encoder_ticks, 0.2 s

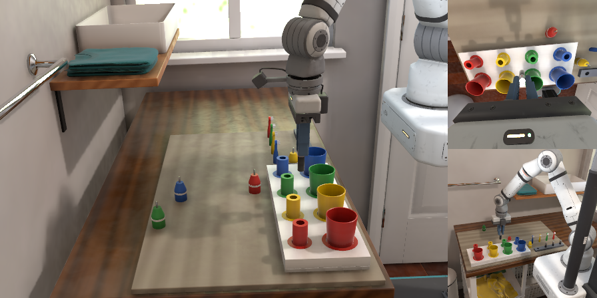R joints -37 28 113 0 39 38, 450 291 162, 0 0 -100, -1 -100 0, 13. Torso joints 564. Base. Camera 606 1225 570, 0 -92 -40, -100 1 -4
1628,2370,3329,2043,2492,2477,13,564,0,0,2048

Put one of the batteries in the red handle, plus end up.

1585,2426,3224,2046,2537,2517,0,564,0,0,2048
